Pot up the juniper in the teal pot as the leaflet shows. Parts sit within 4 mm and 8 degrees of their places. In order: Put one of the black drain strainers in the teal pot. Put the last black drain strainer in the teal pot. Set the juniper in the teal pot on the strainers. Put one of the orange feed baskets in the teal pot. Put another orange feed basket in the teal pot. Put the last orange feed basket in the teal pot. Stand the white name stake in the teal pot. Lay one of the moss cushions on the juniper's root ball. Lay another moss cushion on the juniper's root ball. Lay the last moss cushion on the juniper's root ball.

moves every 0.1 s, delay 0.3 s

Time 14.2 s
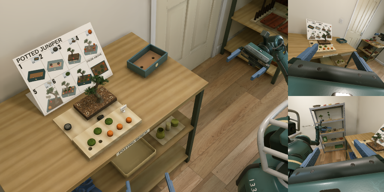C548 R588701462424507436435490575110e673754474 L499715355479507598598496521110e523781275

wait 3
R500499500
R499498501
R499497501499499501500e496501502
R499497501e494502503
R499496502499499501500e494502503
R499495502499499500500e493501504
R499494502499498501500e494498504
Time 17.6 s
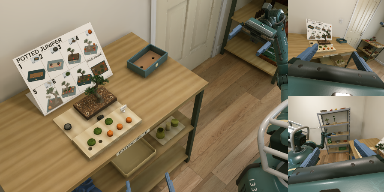C548 R587673465430506429429490569110e654735484 L499715355479506598598496521110e523781276

R506489503500503500500e503492498
R507490503e503493498
R507490502500502500500e504491498
R507492502500502500500e504493498
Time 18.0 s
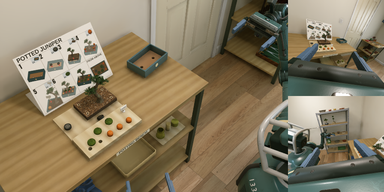C548 R590667467428507431431490572110e655731484 L499715355479507598598496521110e523781275

R507492503500502500500e503495498
R506493503500502500500e501496499
R505494502500502500500e504495498
R505495501
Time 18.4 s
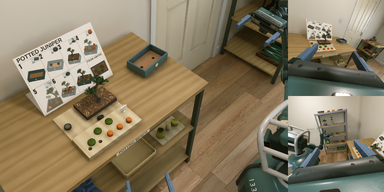C548 R593664467426508433433490573110e657728483 L499715355479506598598496521110e523781275

R505496501500501500500
R503497501500501500500
R502498501
R501498501
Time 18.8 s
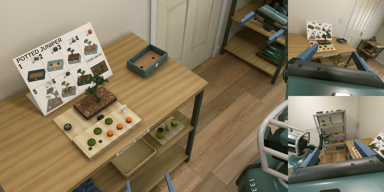C548 R595662468425507435434490575110e657726482 L499715355479506598598496521110e523781275

hold
hold
hold
B503501499
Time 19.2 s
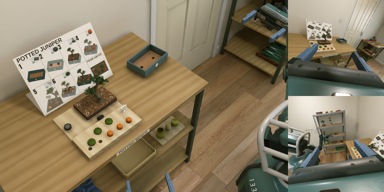C548 R596661469424507435435490575110e657726483 L499715355479507598598496521110e523781275

B510504495
B520508490
B530513486
B539516482
B547519478
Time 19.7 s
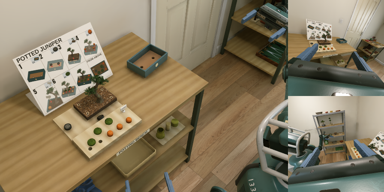C548 R595661469423507436436490576110e655726483 L497715357480506598598496520110e518781277

B554522474
B560524472
B563525470
B565525469
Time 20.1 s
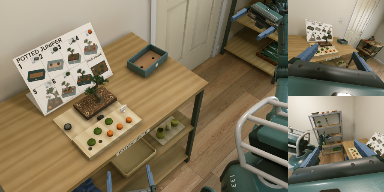C548 R581661474419507441441490580110e642726483 L476715368487507599599496514110e493781286

B565525469
B564525470
R500500500 B560524471
B555522473
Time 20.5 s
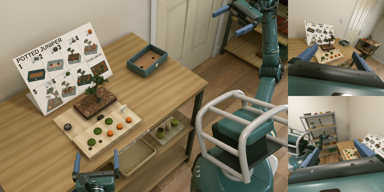C548 R563661481414507449448490585110e625726484 L449715385496507600600496505110e459781302

B550520476
B542517480
B533514484
B523510489
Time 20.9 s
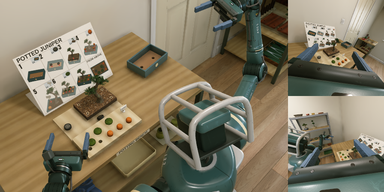C548 R549661488411508455454490588110e610726487 L428715400503507600600496497110e430781319

B514505494
hold
hold
hold
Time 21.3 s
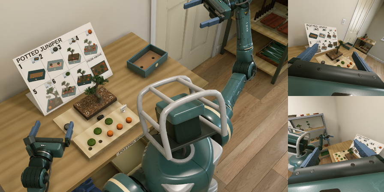C548 R541661492409508459458490590110e603726489 L417715410507507600600496493110e417781327

hold
hold
hold
R490505498501503498460
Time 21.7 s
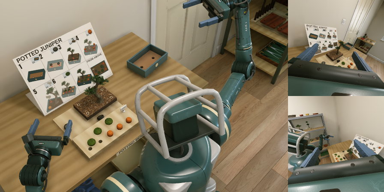C548 R541661492409507459458490590110e603726489 L417715410507506600600496493110e417781327

R479512496502507496460
R467520493503511493460
R460526492503514492460
R455531492503515491460
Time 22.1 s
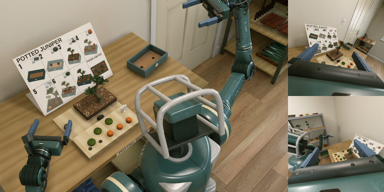C548 R538662492408510462461490591105e604726488 L417715410507507600600496493110e417781327

R455534492503516490467
R456535492502516490500
R457536492501516490500
R459537492501516490500
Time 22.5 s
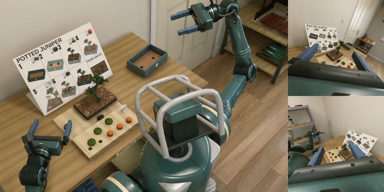C548 R521673489404522481478489597069e605728488 L416715410507507600600496493110e417781327

R460538491501516489500
R461538491500516490500
R462539491499517490500e471483512
R463540491499517490500
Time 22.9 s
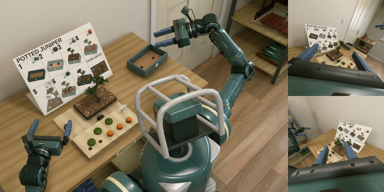C548 R503689485407536504500489599049e600726491 L416715410507507600600496493110e417781327

R464540490499516490500
R464542490497516490500
R466542489497517491500
R467543488497517491500
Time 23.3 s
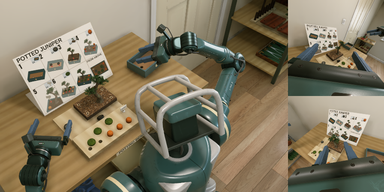C548 R487706481417550525522488597049e586719496 L416715410507507600600496493110e417781327

R467543488496517491500e441484501
R468544488495517491500e440487497
R470544488495517491500
R471545487495516492500
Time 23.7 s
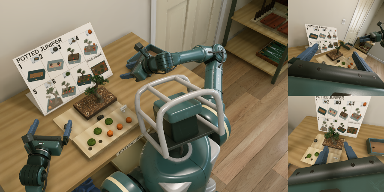C548 R472724477433562541543488590049e562712499 L416715410507507600600496493110e417781327

R472546487494516492500
R473547488494517493500
R474548488494517493500
R477547489493515493500
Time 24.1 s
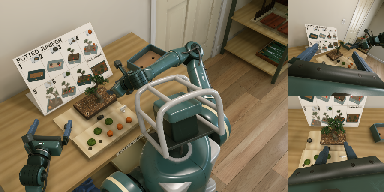C548 R460742471452572550561487578049e537711495 L416715410507507600600496493110e417781327

R480544490493514494500
R485535493495511496500
R490524495497508498500e484509491
R495512497498504499500
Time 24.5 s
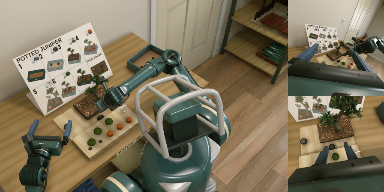C548 R449762467473581551577486563049e518719488 L416715410507507600600496493110e417781327

R498504499
hold
hold
hold
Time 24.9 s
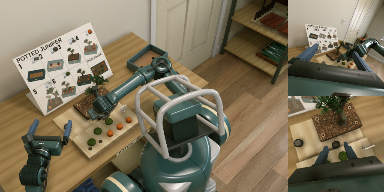C548 R445771465481584550582486555049e513722485 L416715410507507600600496493110e417781327

hold
hold
R497505505
R494510510
R494514512
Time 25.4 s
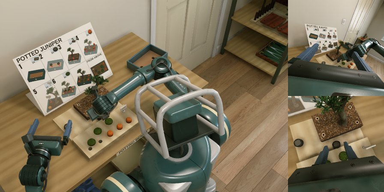C548 R445771465481584550582486555049e514722485 L416715410507507600600496493110e417781327

R495514510
R497513506
R500513503
R501513502
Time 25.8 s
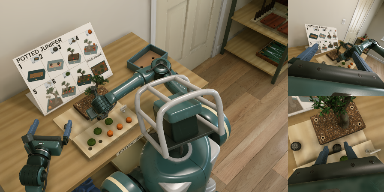C548 R443776470481584550582486555049e514725486 L416715410507507600600496493110e417781327

R501511501
R501507500
hold
hold
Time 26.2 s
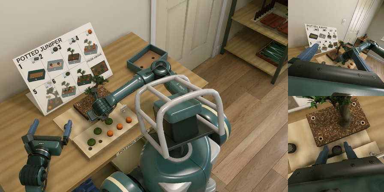C548 R443781470481584550582486555049e514727487 L416715410507507600600496493110e417781327

R500500500500500501481
hold
R500500500500500500500
hold
hold
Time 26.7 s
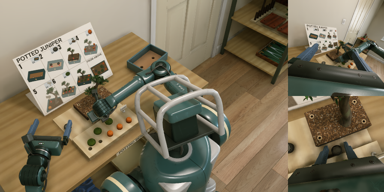C548 R443782470480584550582487555040e514728487 L416715410507507600600496493110e417781327

hold
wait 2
R500490500500500500497
R501479501
R506472508501499502500
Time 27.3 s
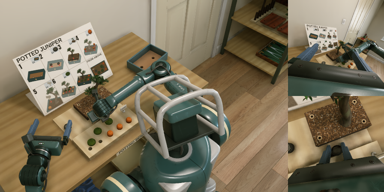C548 R443782470480584550582487555032e514728487 L416715410507507600600496493110e417781327

R513471517502498503500
R522473528503497504500
R529477536504496505500
R533484541504496505500
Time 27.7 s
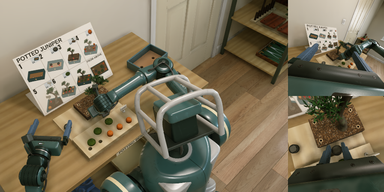C548 R446772474477583551582488556032e519723489 L416715410507506600600496493110e417781327

R534489543504496504500
R533492544503496504500e558503515
R533494544503496504500e558504510
R534495544503497504500e559507506
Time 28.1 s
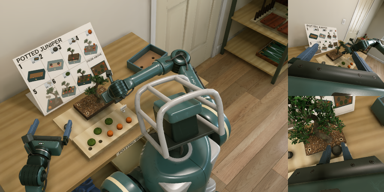C548 R459764490469578554579490560032e540721499 L416715410507506600600496493110e417781327

R534496544503497504500e556510501
R533496545503497504500e555510497
R533495545503497504500
R533495545502497504500
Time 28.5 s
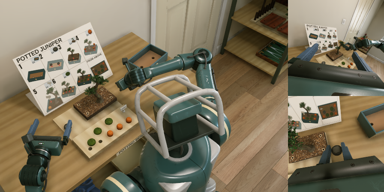C548 R473762508461574555576492564032e565724502 L416715410507506600600496493110e417781327

R532495545502496504500
R531495545503496504500
R531495545503496504500
R531496546502496504500
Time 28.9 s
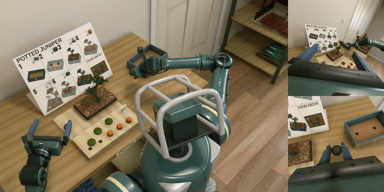C548 R486760527454569555573495568032e586729498 L416715410507506600600496493110e417781327

R530497547502496505500
R529498547503496505500
R528501547503496505500
R525504546503495505500
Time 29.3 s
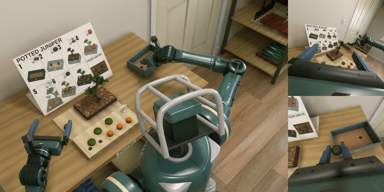C548 R499758547446564555569497572032e599733493 L416715410507506600600496493110e417781327

R523507543503495505500
R517508533502496504500
R511507523
R504504511501499501500
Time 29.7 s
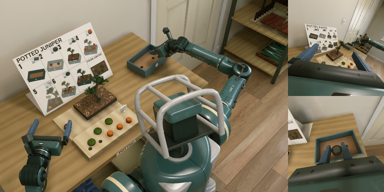C548 R510759566438558553565499576032e602735490 L416715410507507600600496493110e417781327

hold
hold
R500500500
hold
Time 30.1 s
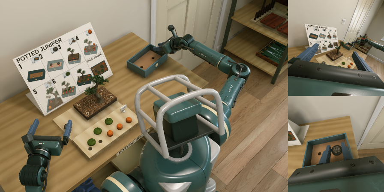C548 R512761572435555552563500578032e601736491 L416715410507507600600496493110e417781327

R500500500
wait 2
R496507503e495497502
R492514506
R488518509
R488520509
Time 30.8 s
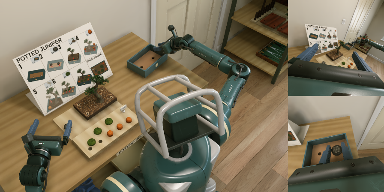C548 R512761572436555553563500578032e601735491 L416715410507507600600496493110e417781327

R490519508
R493516506
R495514504
R497513502
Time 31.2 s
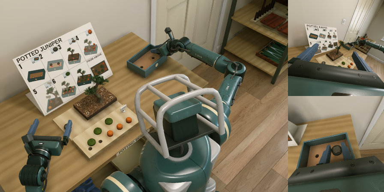C548 R508769576435556552563500578032e596736494 L416715410507507600600496493110e418781327

R499512501
R500511500
R500512500
R500511500
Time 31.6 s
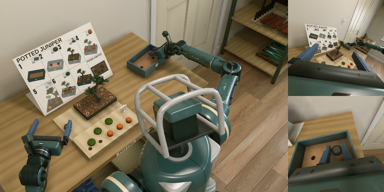C548 R506775577436556553563500577032e594737495 L416715410507507600600496493110e418781327

R500506500
hold
hold
hold
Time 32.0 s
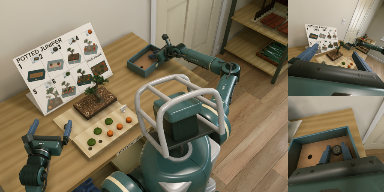C548 R506779577436556553563500578032e593738495 L416715410507507600600496493110e418781327

hold
R500501500500500501509
hold
hold
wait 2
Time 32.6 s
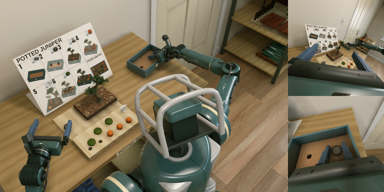C548 R506780577435555553563501577041e593739495 L416715410507507600600496493110e418781327

hold
R501489500500500499500
R501478498
R501470492
R500469484499499499508
R498469471
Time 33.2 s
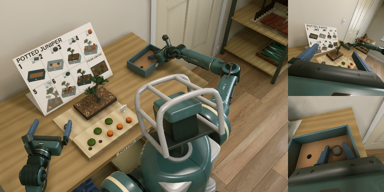C548 R506775577435555553563500577041e594737495 L416715410507507600600496493110e418781327

R494471459499498498500
R489475452498497498500
R484478451498497498500
R479482450498497499500
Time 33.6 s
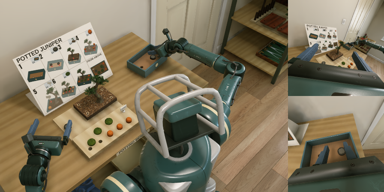C548 R506764568436557552562500578049e600735492 L416715410507507600600496493110e418781327

R477486451499497498500
R474489451499496498500e493493503
R472491451498496499500e489492506
R471493451498497499500e485491508
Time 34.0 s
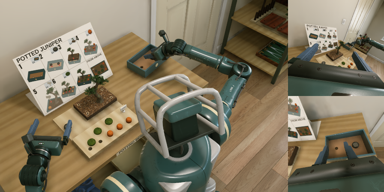C548 R499755548435559548559500581049e602734491 L416715410507506600600496493110e418781327

R469495451499496498500
R469496452499496498500
R469497452499496499500
R468498452499496499500
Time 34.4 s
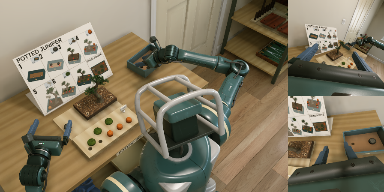C548 R487752527434562544555500583049e596730494 L416715410507507600600496493110e417781327

R468499452499495499500e464485510
R468499452499495499500
R469499453499494499500
R469500452499494498500
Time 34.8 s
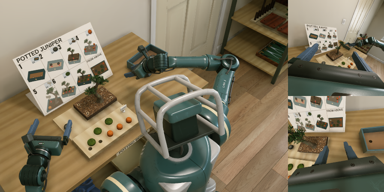C548 R474751507433564539550500586049e582726499 L416715410507507600600496493110e417781327

R469501452499494498500
R468502451499493499500e453487499
R468503452499491499500
R466505454499490499500
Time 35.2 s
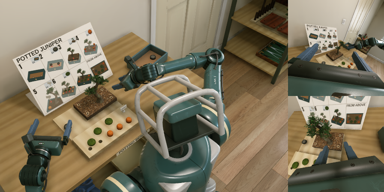C548 R462750487432566533543500590049e563720501 L416715410507507600600496493110e417781327

R463510457499489498500
R459516465500488499500e456503491
R456520473500488499500
R454525482500490500500
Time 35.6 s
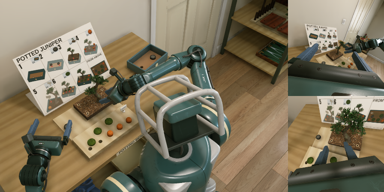C548 R448752467430567523532500595049e543718499 L416715410507507600600496493110e417781327

R453528488500491500500
R454528493500493500500
R457526495500494500500
R466520497500496500500e476511487
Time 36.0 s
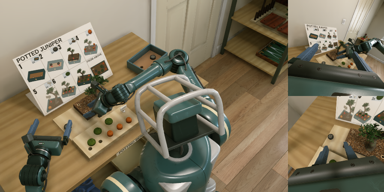C548 R429761456428568512517500599049e526723494 L416715410507507600600496493110e417781327

R477514499500497501500
R489507501
R497503502
hold
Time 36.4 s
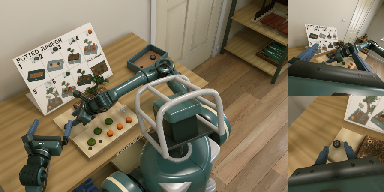C548 R413771454428569507509500600049e516728488 L416715410507507600600496493110e417781327

hold
hold
hold
R500500500
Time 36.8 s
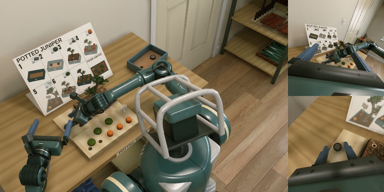C548 R411772454427568506508500600049e516729488 L416715410507507600600496493110e417781327

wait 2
R494505500
R488510501
R488515501
R492516501
R497516500
R499514500500499500500
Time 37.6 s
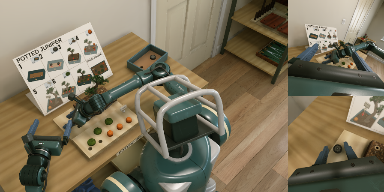C548 R407776454427568506508500600049e513731487 L416715410507507600600496493110e417781327

R500509500
hold
hold
R500500500500500500481
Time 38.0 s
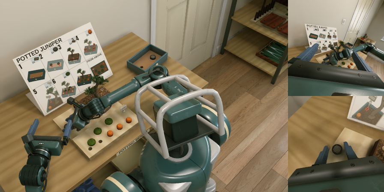C548 R406781454427568505507500600049e512735486 L416715410507507600600496493110e417781327

hold
hold
hold
hold
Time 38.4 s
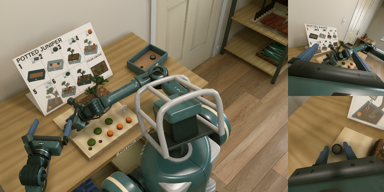C548 R406781454427568505507500600038e512735486 L416715410507507600600496493110e417781327

hold
R500489500500500500497
R502478501
R509470502500501500500e509480505
R517466503
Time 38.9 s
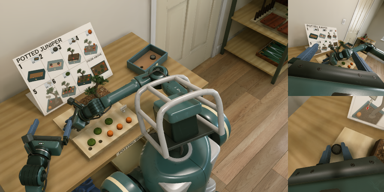C548 R406780454427568505507500600033e512734486 L416715410507507600600496493110e417781327

R526461504500502500500
R533458507500502500500
R538459510500502500500
R541462513500503500500
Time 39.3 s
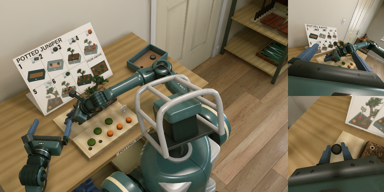C548 R413766455427568507509500600032e518726489 L416715410507506600600496493110e417781327

R543467517500503500500e542481513
R545471521500503500500
R546477526500504499500
R546483530500504499500
